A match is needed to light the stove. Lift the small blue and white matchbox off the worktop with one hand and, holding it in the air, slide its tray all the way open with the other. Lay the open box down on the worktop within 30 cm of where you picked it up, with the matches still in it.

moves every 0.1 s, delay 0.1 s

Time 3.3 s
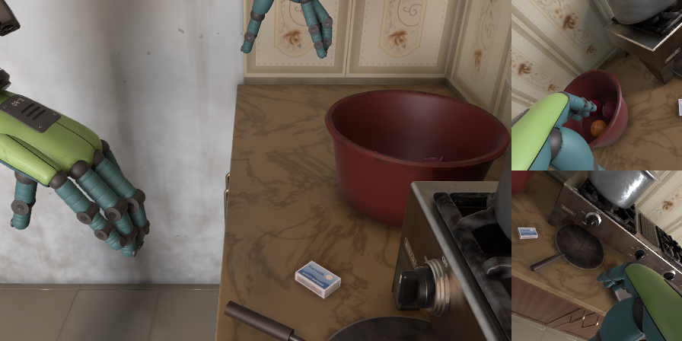C530 R461570346500600500599500486096t515488623i521606624m504606625r487607622l472604602e380560295 L513558443499600500401499514096t515512623i521394624m504394625r487393622l472396602e455536521

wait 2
Li501500500r500511501l500502501
Li502500500m501500500r500542494l502524507
Li502500500m502500500r502563467l506554496
Lr503549448l507560468
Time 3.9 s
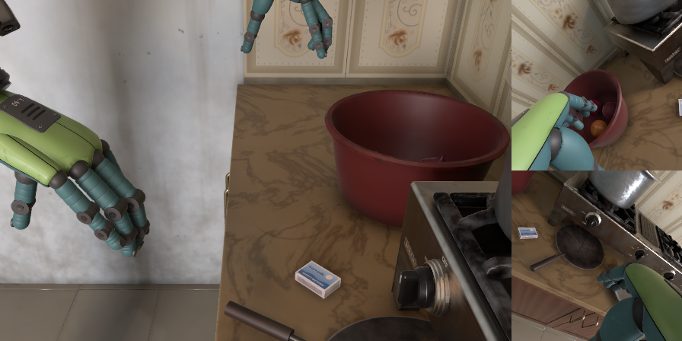C530 R461570346500600500599500486096t515488623i521606624m504606625r487607622l472604602e380560295 L513558443499600500401499514096t515512623i523395624m505394625r489451601l476439605e455536521

Ll505537455
Ll501510466
hold
Li500502501r500499495l500499494
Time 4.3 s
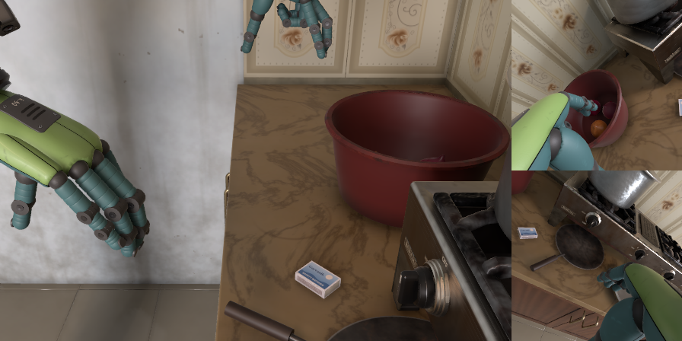C530 R461570346500600500599500486096t515488623i521606624m504606625r487607622l472604602e380560295 L513558443499600500401499514096t515512623i523395624m506394625r490460570l478462562e455536521

L501503497500498500500t500494501i500509501m500506500
L502508493500496500500t500489501i500514501m500512500r500500497
L504517485500492500500t500488501i501512500m500512500
L506526477500487500500t500487500i501510500m500512500
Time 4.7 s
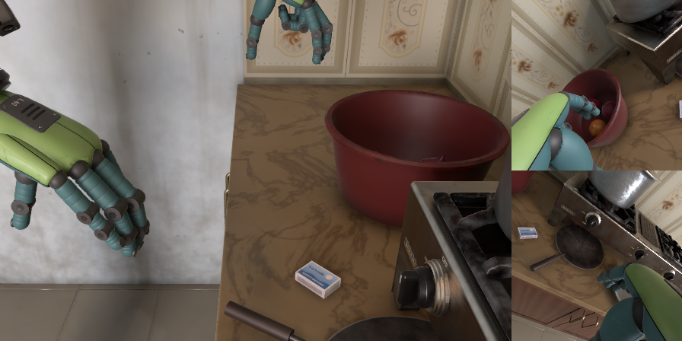C530 R461570346500600500599500486096t515488623i521606624m504606625r487607622l472604602e380560295 L514562439499600500400499507081t515502624i523408626m506405625r490460566l479461560e458543516

L509533470500484500500t500488500i500504500m500511500
L510537466500482500500t500494500i500504500m500505500
L509538464500481500500t500499500i500499500
L509538464500481499500t500491500i500504500m500504500r500500499l500499499
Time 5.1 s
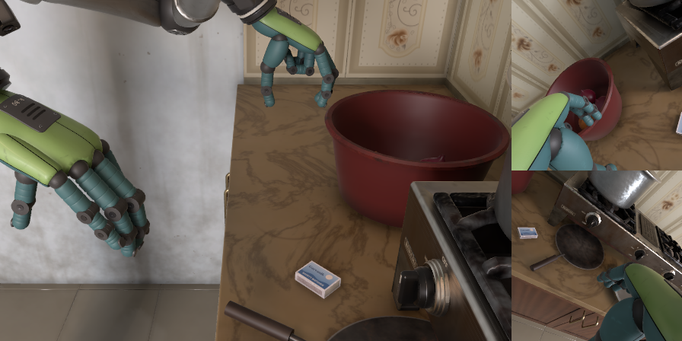C530 R461570346500600500599500486096t515488623i521606624m504606625r487607622l472604602e380560295 L518578425499600499402499481064t515492624i524414626m506413625r490460566l479461560e467560496

L509539464500481499500t500498500i500502500m500503500r499500500l500499500
L509539465500481500500t500493500i500504500m500504500r500500499l500500499
L509539465500481500500t500503500i500501500m501500500r500500501l501500500
L509539467501482500500
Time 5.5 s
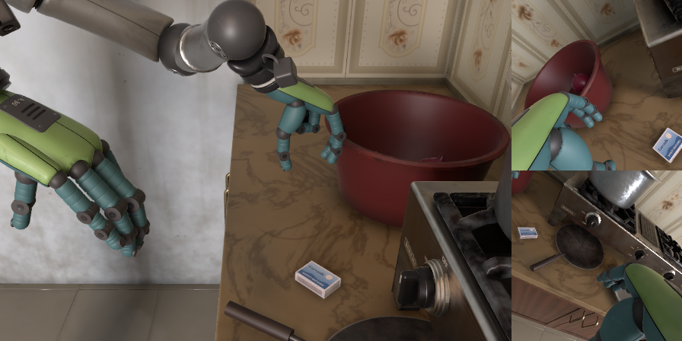C530 R461570346500600500599500486096t515488623i521606624m504606625r487607622l472604602e380560295 L522595409499600500412499453055t515487624i524417626m506417625r490460566l479461559e469572474

L508540471500484499500m500499500
L506541476500486499500e495512467
L505540482500489500500
L504537487500491500500
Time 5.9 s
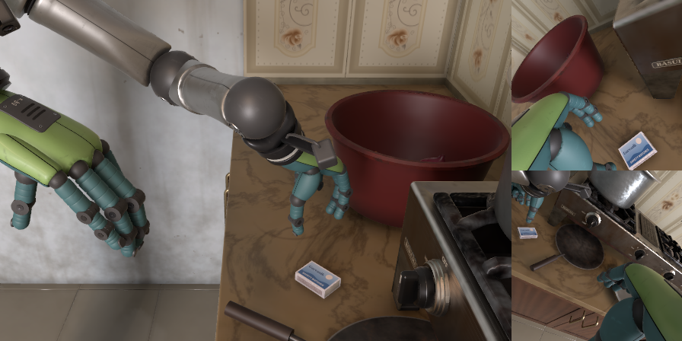C530 R461570346500600500599500486096t515488623i521606624m504606625r487607622l472604602e380560295 L525613398500600500424500435059t515490624i524417626m506416625r490460567l479461559e468578458

L502530491500494500500
L501519494500496499500
L501510497
hold
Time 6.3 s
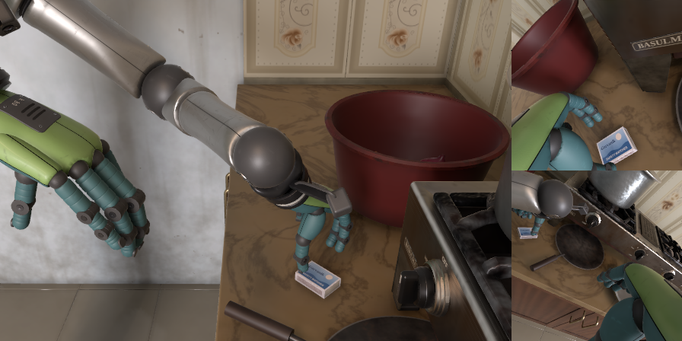C530 R461570346500600500599500486096t515488623i521606624m504606625r487607622l472604602e380560295 L526623395500600500429500430059t515490624i524417626m506416625r490460567l479461559e465580452

hold
L500501500t500499500m500501500
L500507500t500495500i500505500m500505500
L500513500
L499517500t500495500i500505500m500505500
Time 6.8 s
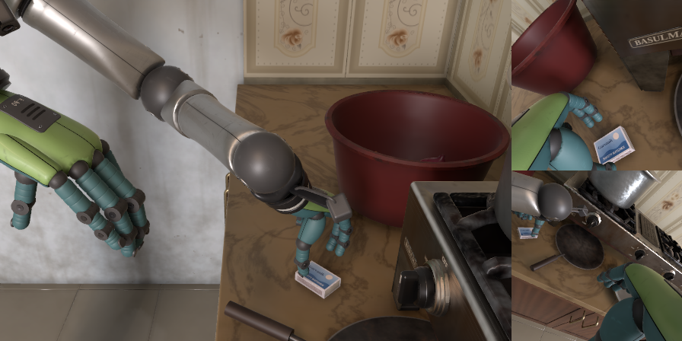C530 R461570346500600500599500486096t515488623i521606624m504606625r487607622l472604602e380560295 L526625396500600500429500430052t515487624i524420626m506420625r490460567l479461559e465581452

L499519499t500496500i500505500m500505500
L500516499t500496500i500506500m500505500
L500510500t500496500i500506500m500505500
Lt500496500i500506500m500505500
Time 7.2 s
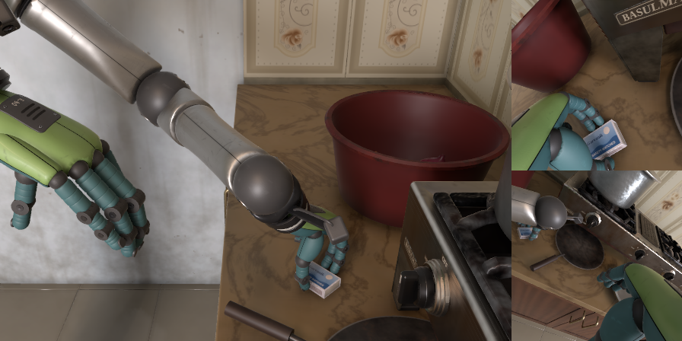C530 R461570346500600500599500486096t515488623i521606624m504606625r487607622l472604602e380560295 L526632395500600500429500430042t515482624i524426626m506426625r490460567l479461559e463583451

Lt500496500i500506500m500505500
L500500500t500501500i500501500m500505500
Lt500498499i500502499m500501499
Lt500492499i499504499m500502499r500500498l500500499
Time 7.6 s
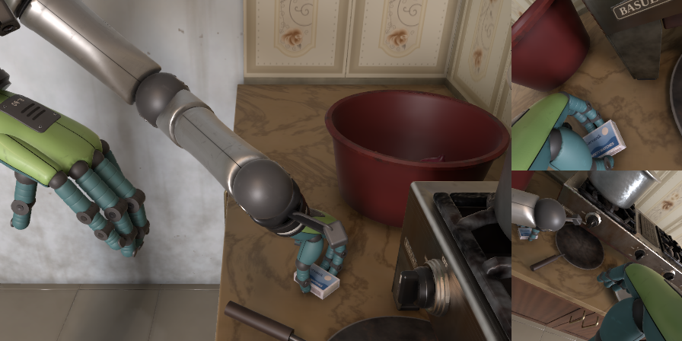C530 R461570346500600500599500486096t515488623i521606624m504606625r487607622l472604602e380560295 L526632395500600500428500430037t515482625i524430626m506430626r490460567l479461559e463583451

Ri499500500m500493500r500499500 Lt501489498i499505499m500502499r500500497l500500497
Ri497500500m500467494r500480501l501492504 Lm500503499r500500497
Ri495500500m501445473r501448487l503463506 Li500506499m500504499r500500497l501500497
Rm502451457r502438457l507439486 Lr500500497
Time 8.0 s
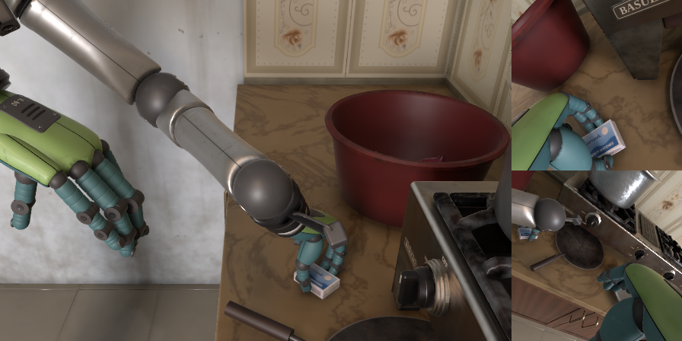C530 R461570346500600500599500486091t515488623i519606624m504582622r487592623l472598605e380560295 L526632395500600500428500430035t515480624i524430626m506430625r490460563l479461557e463583451

Ri497500500m502474462r502460448l506448460 Lr500500497l501499498
Rr502488463l504475456 Lr500500497l500500498
Rm500497492r501499488l500497472
Rm500500494r500500498l500500492 Li499505499r500499497l500500498
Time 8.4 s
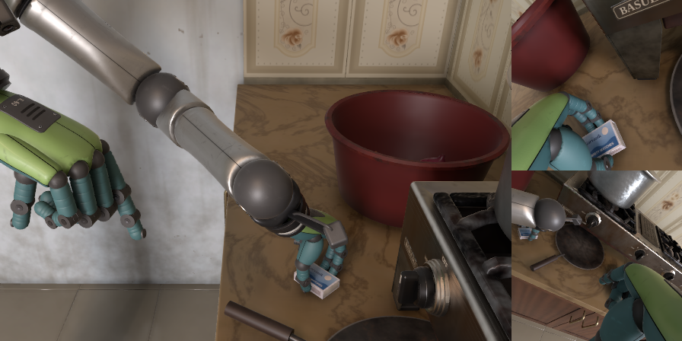C530 R461570346500600500599500486071t515488623i515605624m506543578r490540569l479538564e380560295 L526632395500600500428500430035t515480624i524431626m506430625r490460560l479460554e463583451

Rt500502501i500493502m500500496r500500497l500501496 L500499500
R500501500502499500500t500508501i500491501 L500496500
R499501501505499501500t500512501i500492501 L500492500500501500500r500499499l500499499
R497502502508498501500t500512501i500495500 L500484500500506500500e506494509
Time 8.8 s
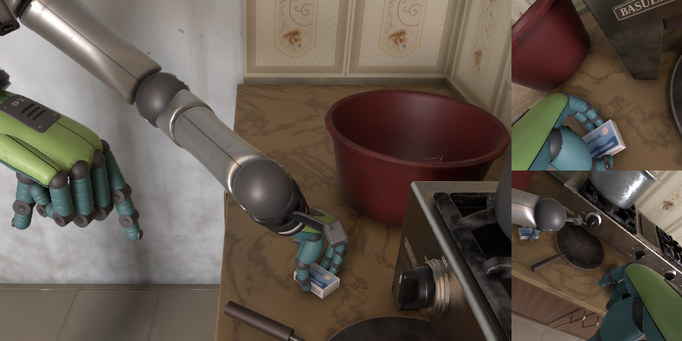C530 R461570346500600503599500487063t515492624i515597625m506543574r490540567l478539560e380561295 L526631395500600500428500430035t515480624i524431626m506430625r490459558l479460552e463583452

R496504502510497502500t500504501i500499500 L500478500500510500500e508492514
R495505502511496502500t500506501i500488501m500500498r500501498l501500499 L497473499500514500500r499499499l500499499
R495504501511496502500t500493498i500498500m500501500r500500499l501500500 L493472497500518500500
R494504499511497502500t500499499m500500501 L488474496500519500500
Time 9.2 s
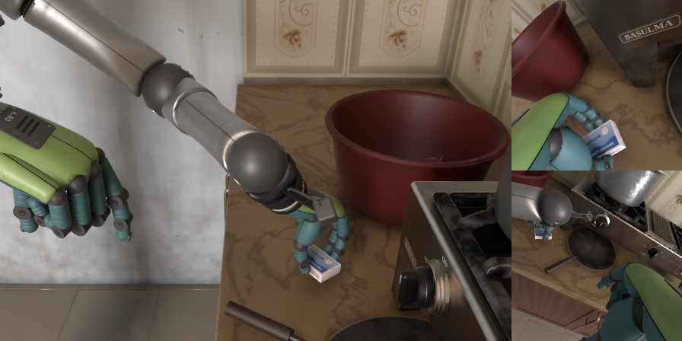C530 R459572347496598519600505493050t515501626i515588626m506544573r490540565l479539559e375565295 L524619395501600500415501447035t515480624i524431626m506430625r490458556l478458551e466580459

R493504497511497502500i500504499m500500501r500500501 L483476494500519500500
R493505497511497502500t500502500 L480477493500519500500
R494505496511497502500t500506501i500492501m500500499r499500500 L478478493500519500500
R494504496511496501500t500522500i501477500m500500497r500500497l500500498 L478478493500519501500
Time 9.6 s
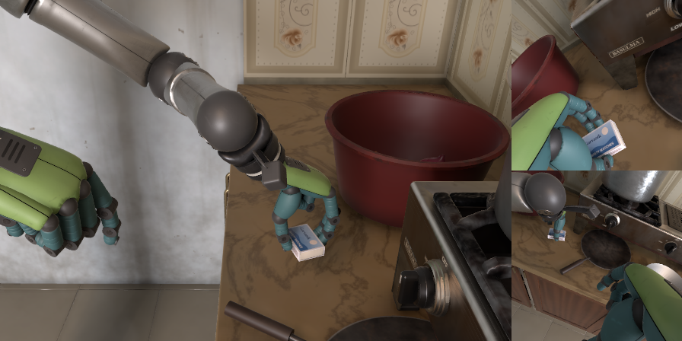C530 R456574347492593535600509499050t515501625i515590626m506544574r490540566l479539560e369569294 L516609392501600500404501474035t515480624i524431626m506430625r490458556l478458551e467577466

R493505497511496501500t500499500i500501500m500499500r500500499l499500500 L478479493500519501500e505491513
R494505497511497502500t500494499i500510499m500500501r500500501l500500501 L478480492500519500500
R495504497511497502500l500500501 L477482492500519500500
R496505497511497502500 L475485491500519500500
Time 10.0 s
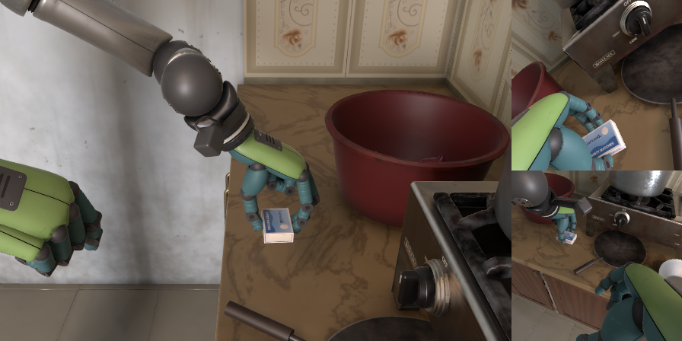C530 R453576346487586550599511506049t515503625i515590625m506543574r490540566l479539560e364573294 L506600388501600500400501503035t515480624i524431626m506430625r490458556l478458551e468574472

R497505497511497502500 L473488491500519500500
R498506497511496502500 L472490491500519501500
R498505497510496502500 L472491491500519501500
R498505497510497502500 L472491491500519500500
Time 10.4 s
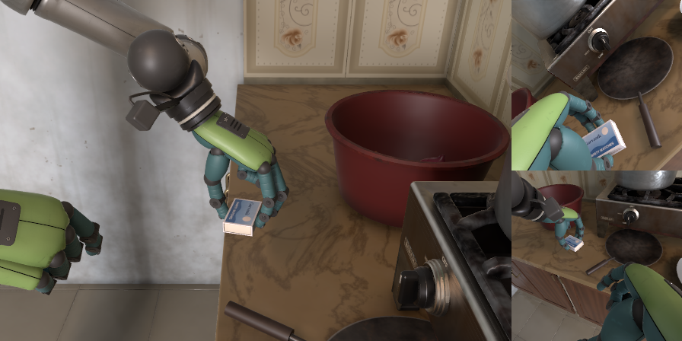C530 R452577345482577561598512513051t515502625i515592625m506544574r490540566l478539560e361576295 L495596385500600500404500528035t515480624i524431626m506430625r490458556l478458551e468573474

R497505497511497502500 L471490490500519500500
R497505498511497502500 L472490490500519500500
R498505498511497502500 L472491491500519500500e504494501
R498505498511497502500 L472491491500519500500
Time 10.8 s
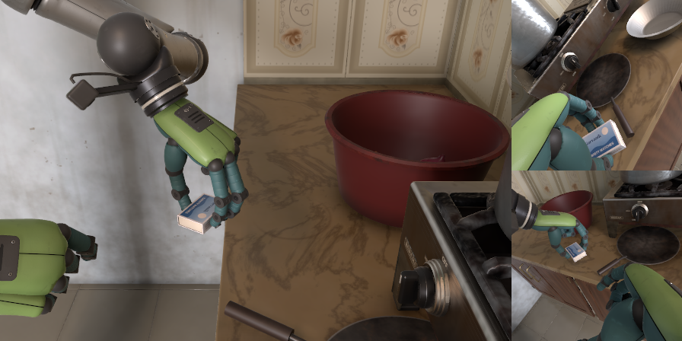C530 R450579344477566572597513520051t515502625i515592625m506544574r490540566l478539560e360579297 L482591380501600500417501555035t515480624i524431626m506430625r490458556l478458551e469571475

R498506498510496502500 L472490491500518501500
R498506497511496502500 L471490490500519501500
R498505497511497502500 L472490491500519500500
R498506498511497502500 L472490491500519500500
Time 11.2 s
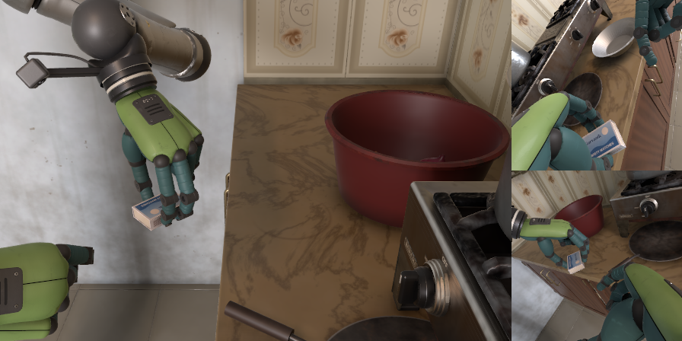C530 R449581343471552580595512527051t515502625i515592625m506544574r490540566l478539560e360583300 L470587376501600500436501577035t515480624i524431626m506430625r490458556l478458551e471570473

R498505499510497501500 L472491491500519500500
R499505501510497502500 L475492491500519500500
R501505503511496502500 L477493492500519501500
R505504508511496502500 L482496494500519501500
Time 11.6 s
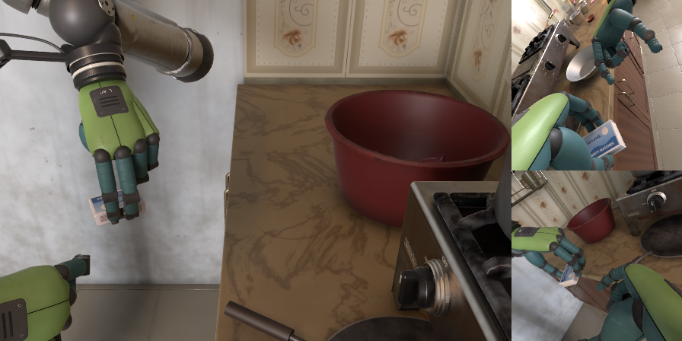C530 R448583344465537586594510534051t515502625i515592625m506544574r490540566l478539560e362585304 L458583372501600500461501592035t515480624i524431626m506430625r490458556l478458551e472569470

R507503513511497502500 L487499496500519500500
R508503516511497502500 L489500496500519500500
R508503516510497502500 L490500497500519500500
R507503516510497502500 L492500498500519500500
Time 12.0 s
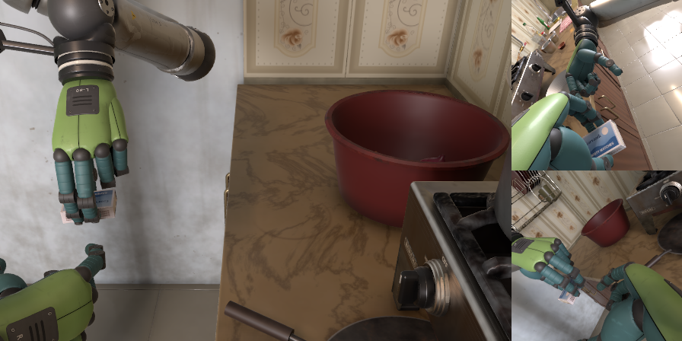C530 R451584350460521589591506540051t515502625i515592625m506544574r490540566l478539560e367588310 L452582370500600499489501599035t515480624i524431626m506430625r490458556l478458551e473568469

R506503517511497502500 L495500499500519500500
R504503517511497502500 L497500499500518501500
R502502516510497501500 L499500499500517501500
R501501512507497501500 L500500500500513500500
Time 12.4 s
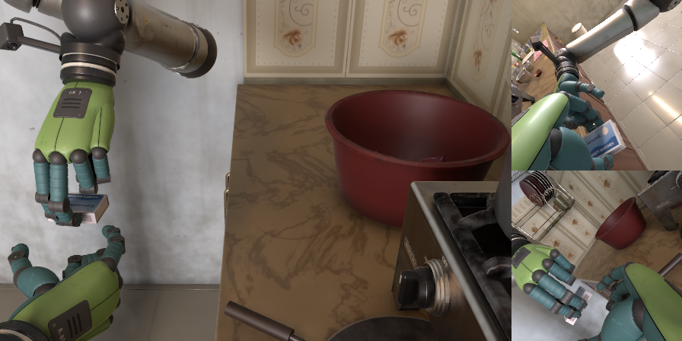C530 R453584357455505589589502545051t515502625i515592625m506544574r490540566l478539560e370592317 L450582370500600499518501598035t515480624i524431626m506430625r490458556l478458551e474566469

R501500508504498501500 L500500500500508500500
R500500504
hold
hold
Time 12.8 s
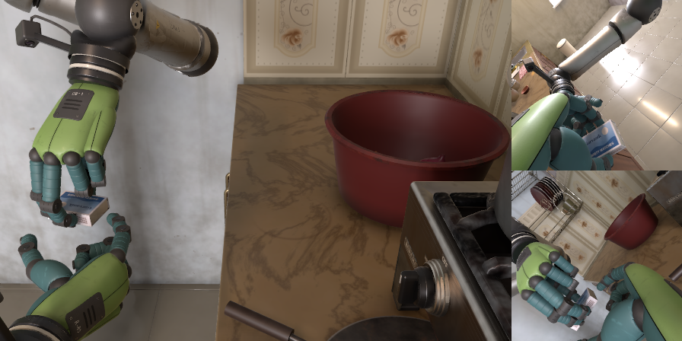C530 R453584360453500588588500547051t515502625i515592625m506544574r490540566l478539560e371592319 L450582370500600499528501596035t515480624i524431626m506430625r490458556l478458551e474566469

hold
R498498501
R495497503
R492497504
R490498504
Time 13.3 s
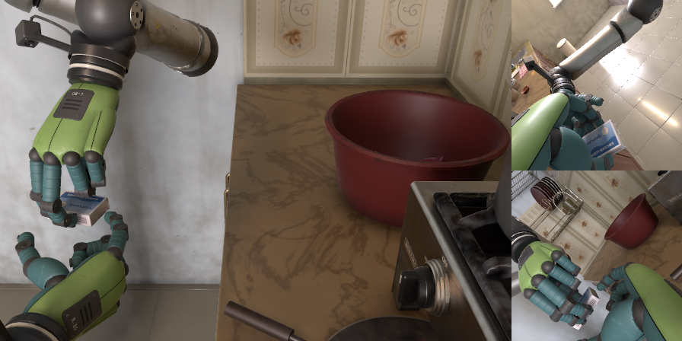C530 R451583361453500588588500547051t515502625i515592625m506544574r490540566l478539560e369593318 L450582370500600499528501596035t515480624i524431626m506430625r490458556l478458551e474566469

R490499503
R491500503
R493500502
R495500502
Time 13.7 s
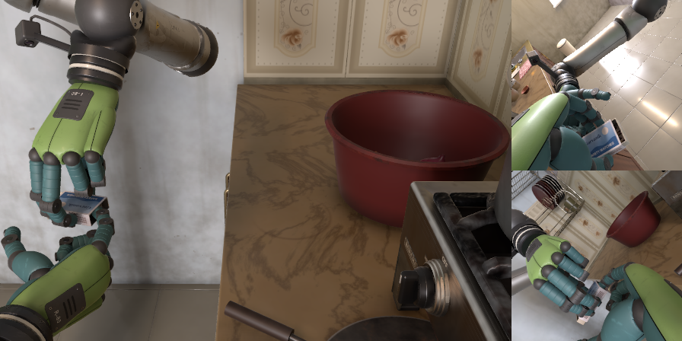C530 R447583362453500588588500547051t515502625i515593625m506544574r490540566l478539560e365595318 L450582370500600499528501596035t516480624i524430626m506430625r490458556l478458551e474566469

R500500500
R506500498
R513499496
R517499495i499500501
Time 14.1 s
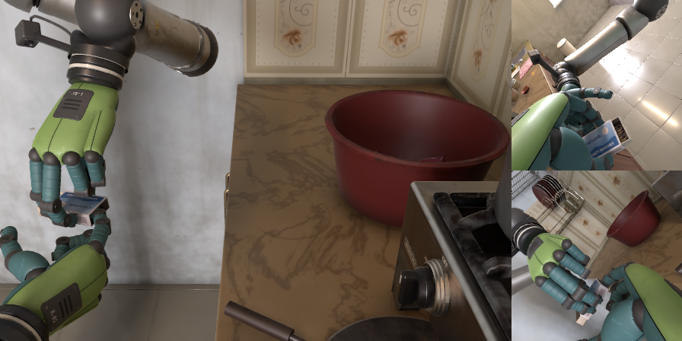C530 R448583362453500588588500547051t515502625i515591625m506544574r490540566l478539560e368594319 L450582369500600499527501596035t515480624i524431626m506430625r490458556l478458551e474566469

R516499495
R511500496i500499500
R506500498i501500500
hold
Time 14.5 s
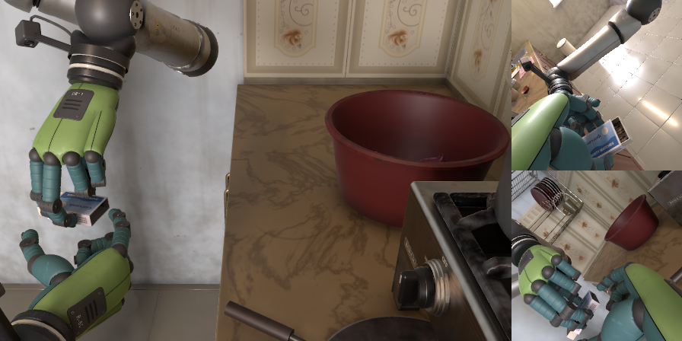C530 R454583360453500588588500547050t515502625i515591626m506544574r490540566l478539560e373592319 L450582370500600499528501596035t515480624i524431626m506430625r490458556l478458551e474566469

Ri500501500
hold
R500500499500501500500t500501500
R502500498500503500500t500507500i500494500 L503500501500498500500
R504501497500506499500t500509500i500490500 L506500502500494500500
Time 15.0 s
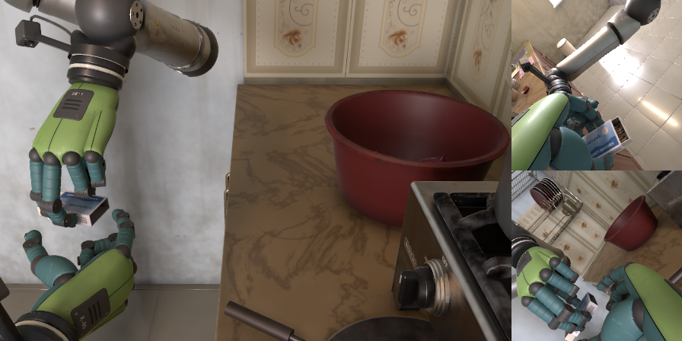C530 R455583360454500589589500546048t515504625i515590626m506544574r490540566l478539560e372592319 L450582370500600499526501596035t515480624i524431626m506430625r490458556l478458551e474566469

R507501496500511499500t500503500i500498500 L511500504500489500500
R508501494500515499500t501518499i501484499m500500498r500500498l501500498 L515500505500485500500
R508500494499517499500t500502500i500498500m500500501r500501500l501500500 L517500505499483500500
R507500496499518499500m500500501r500500501e476510500 L518500505499482500500
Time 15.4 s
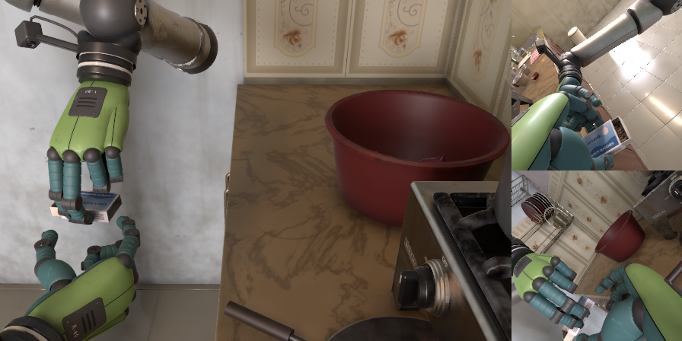C530 R459583358471501596596499529030t516516625i516578626m506544573r490540565l479539559e366595319 L455582371500600499509501600035t515480624i524431626m506430625r490458556l478458551e473566473

R504500498498519500500t499494500i499505500m500500501r500500501l500500501 L518500505500482500500
R503500499498519500500 L518500504500482500500
R504500501497519500500 L518500505499482500500
R504500503497518501500 L518500505499482500500
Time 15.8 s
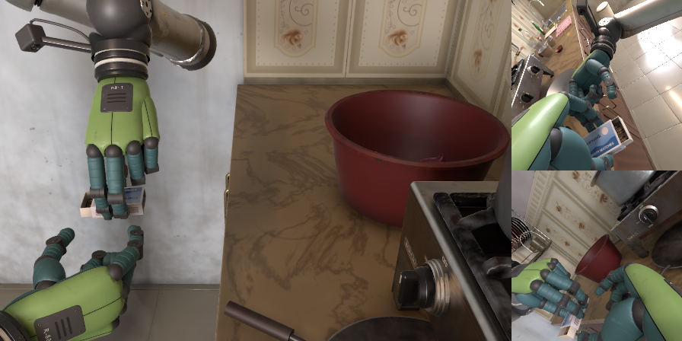C530 R462583357499504600600499501036t515511625i515582626m506544575r490540566l479539560e354600320 L463582373500600498481501598035t515480624i524431626m506430625r490458556l478458551e472566477

R504500505496518501500 L518500505500482500500
R505500507496518501500 L518500505500482500500
R505499509495518502500 L518500505500482500500
R506499510495518502500e488506508 L518500505500482500500
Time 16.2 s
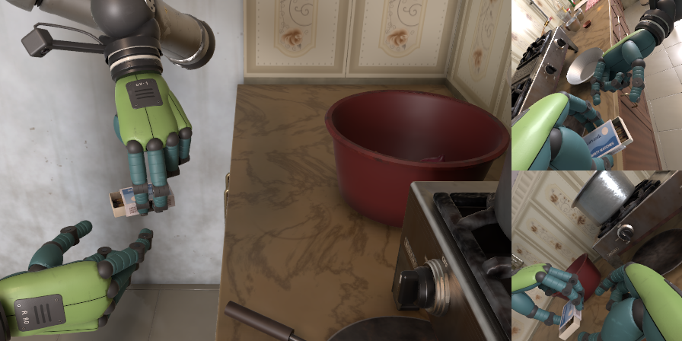C530 R466583359529512595596500470036t515511625i515582626m506544575r490540566l479539560e346602321 L472582376500600498452502588035t515480624i524431626m506430625r490458556l478458551e472566478

R508498512495518502500e494510520 L518500505500482500500
R510498515495517502500 L518500505500482500500
R511499516494517503500e506514539 L517500504500483500500
R511499515494516503500e509512539 L514499504500485500500
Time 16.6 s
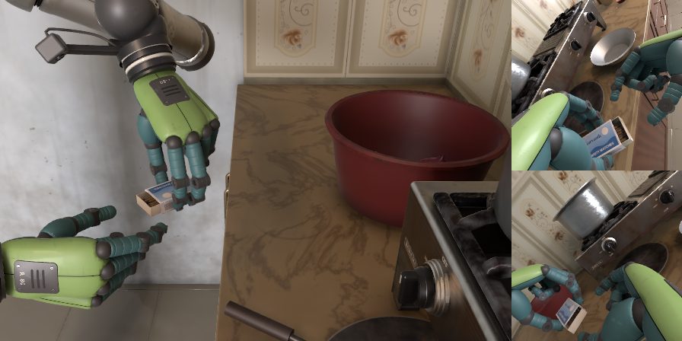C530 R470583364550519584586500449036t515511625i515582626m506544575r490540566l479539560e346608334 L479583378500600498432502574035t515480624i524431626m506430625r490458556l478458551e472567476

R509499511496512502500e508508530 L511499503500489500500
R506500507498507502500e506504519 L507500502500493500500
R503500503498503501500e504502509
R501500501499501500500e501500503 L501500500
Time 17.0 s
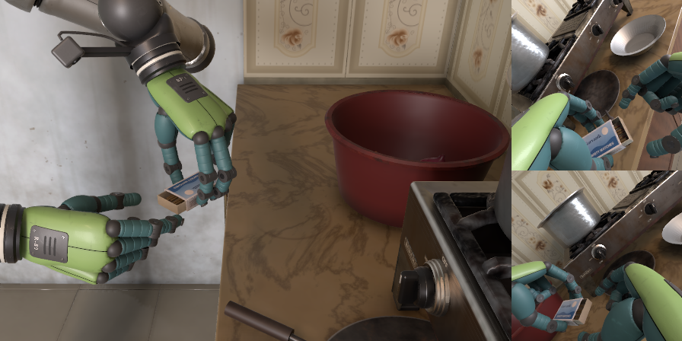C530 R473583368562525575577500436036t515511625i515582626m506544575r490540566l479539560e348610343 L483582379500600498422501563035t515480624i524431626m506430625r490458556l478458551e472567475

hold
hold
R503501502t500504500i500498500e503499497
R506501504t500506500i500496500e505498495
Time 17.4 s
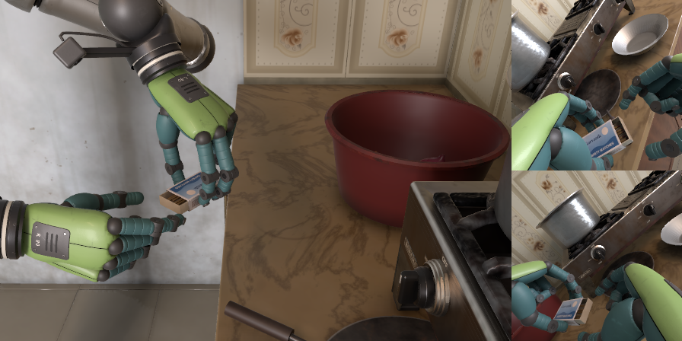C530 R474583368562526574577500436036t515511625i515582626m506544575r490540566l479539560e349610343 L484582379500600498422501563035t515480624i524431626m506430625r490458556l478458551e472567475

R508500505e507498496
R508500507t500504500i500494500e508498498
R506501507t500504500i500494500e507498497
R504500504t500504500i500493500e504498496
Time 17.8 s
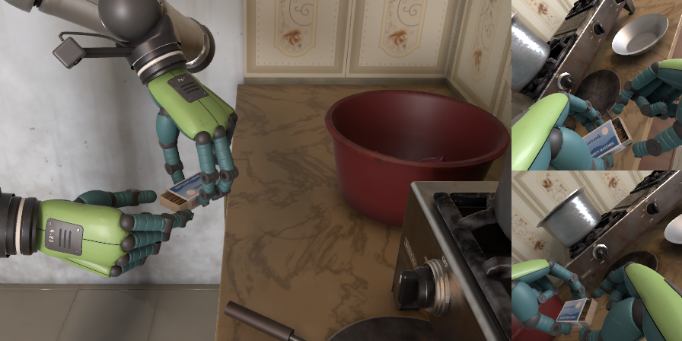C530 R477583371562526574577500436027t515517625i515576626m506544574r490540566l479539560e352609341 L484582379500600498422501563035t515480624i524431626m506430625r490458556l478458551e472567475

Rt500504500i500493500e502499497
Rt500504500i500493500
Rt500505500
Rt500501499i500496499
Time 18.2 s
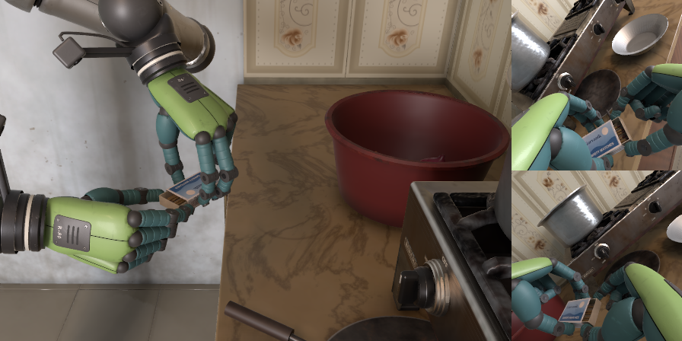C530 R478583371562526574577500436020t515522625i515570626m506543574r490540566l479539560e352608340 L484582379500600498422501563035t515480624i524431626m506430625r490458556l478458551e472567475

Rt500505499i501492498m500500498r500500498l500500499
R499500499m500500497r500500497l500500497e499499495
R497500498i501494499m500500497r500500497e498498489
R494500494m500500497r500500497l501500498e495496483
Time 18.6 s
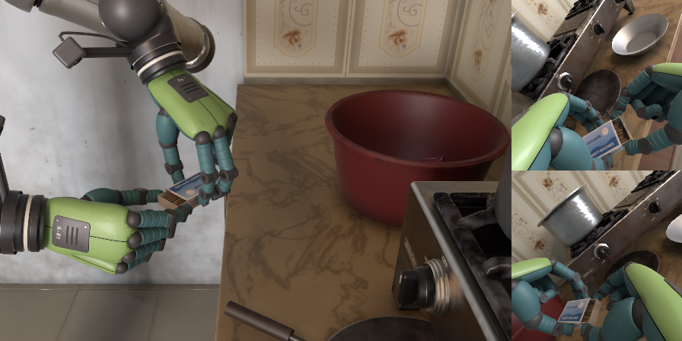C530 R477583371562526574577500436019t515522625i515569626m506544572r490540564l478539557e352608338 L484582379500600498422501563035t515480624i524431626m506430625r490458556l478458551e472567475

R491500490m500500497r500501498l500501498e491496483 L500500500
R491500489r500501498e490497486
R491500490
R494500493
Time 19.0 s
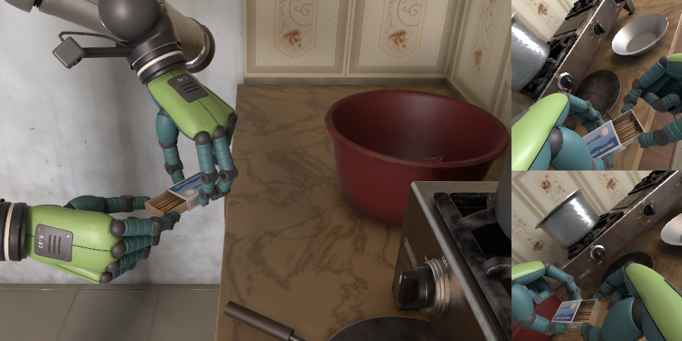C530 R473583367562526574577500436019t515522625i515569626m506544569r490541561l478540555e348607332 L484582379500600498422501563035t515480624i524431626m506430625r490458556l478458551e472567475

R497500496 Lt502491499r500499499
R499500498500500501500
hold
hold
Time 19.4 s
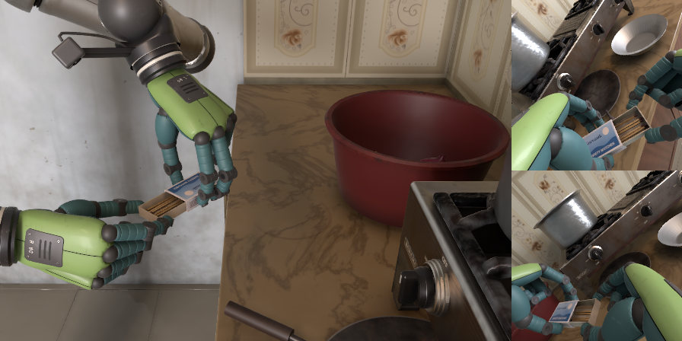C530 R473583366562526574577500436019t515522625i515569626m506544569r490541561l478540555e347606331 L483582379500600498423501563035t516481624i524431626m506430625r490457556l478458551e472567475

hold
hold
hold
R500500500t500503499i500496499
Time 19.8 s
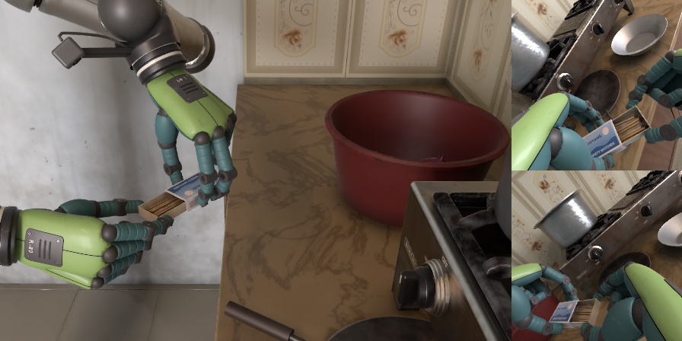C530 R473583366562526574577500436019t515522625i515569626m506544569r490541561l478540555e347606331 L483582379500600498423501563035t516481624i524431626m506430625r490457556l478458551e472567475

Rt500501500i500499500 L501500501
R498500498t500499500i500501500 L503501503500499500500
R495500494t500498500i500501500 L507502506500498500500
R490499488t500498500i500502500 L514507509500494500500
R486498484t500496500i500505500m500500501r500500501l500500501 L520513511500490500500
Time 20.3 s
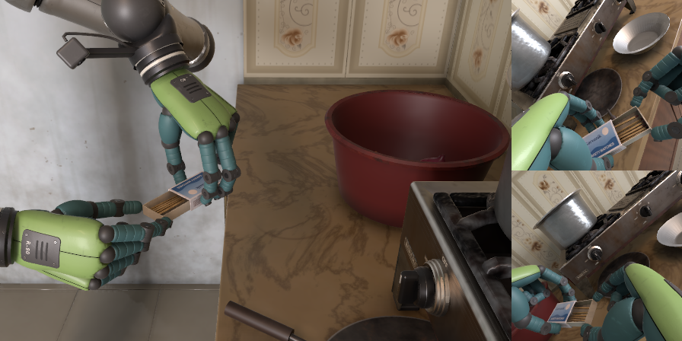C530 R470583363562526574577500436022t515520625i515571626m506544569r490541561l478540555e345606329 L487584382500600498420501560035t516481624i524431626m506430625r490457556l478458551e471567478

R485496482t500492500i500509500m500500502r500500502l500500502 L526519513500486500500
R484495482t500487500i500513499m500500504l501499503 L530524514500483500500
R484495481t500486500i500514499m500500504r500500502l501499503 L532526513500482500500
R484496480t500492500r500500502 L531525513500482500500e496504503
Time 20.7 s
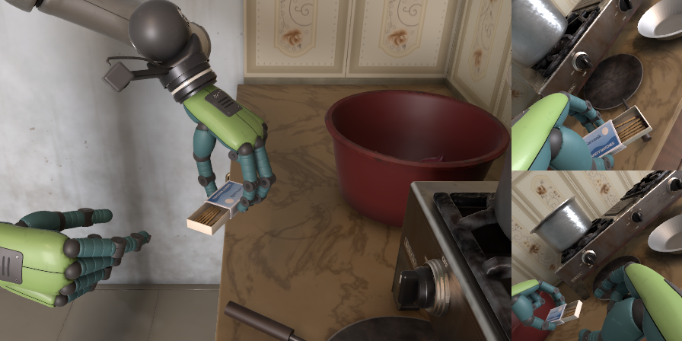C530 R464581356562526574577500436038t515510625i515583626m506543572r490541563l479539558e337603321 L498593387500600498409501542035t516481624i524431626m506430625r490457556l478458551e469570481

R484496481i500504500r500500502 L530525513500482500500
R484495481m500500501 L531525513500482500500
R485495482r500499501 L530526512500482499500
R486496483 L528528512500483499500
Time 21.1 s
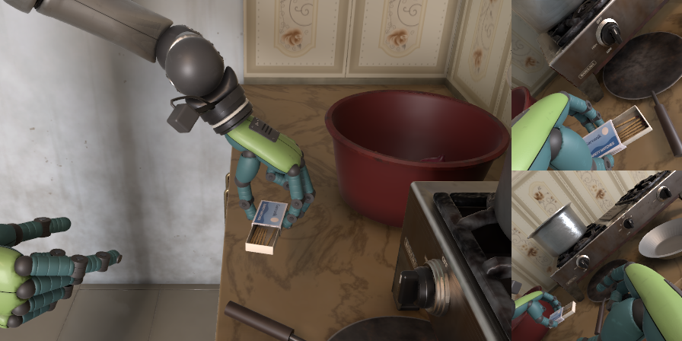C530 R457579347562526574577500436047t515504625i515589625m506543574r490541565l479539559e329598313 L511604393500600498401501516035t516481624i524431626m506430625r490457556l478458551e467572480

R490497488r500500501 L523532510500486500500
R494498493 L519535508500488500500
R497499497 L514538506500490500500t500491499
R499500499 L510537504500493499500e495509494
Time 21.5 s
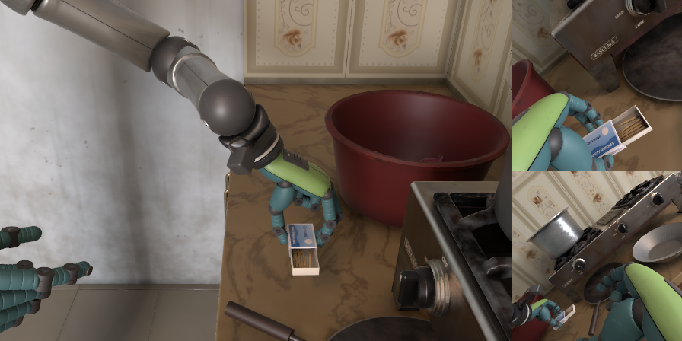C530 R453578343562526574577500436047t515504625i515589625m506543574r490540566l479539559e325595310 L521620397500600498400500493035t516481624i524431626m506430625r490457556l478458551e464577477

L507530503500495499500
L504522503500497500500
L502515501500498500500
L501509500
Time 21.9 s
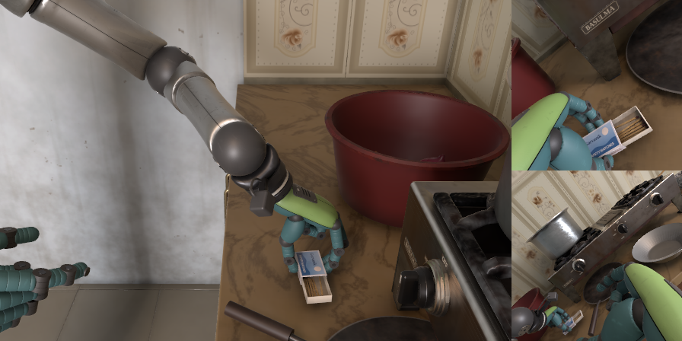C530 R453578342562526574577500436047t515504625i515589625m506543574r490540566l479539559e325595310 L524631398501600498401501488035t515481624i524431626m506430625r490457556l478458551e463580475

L500505499
L500503500
hold
hold
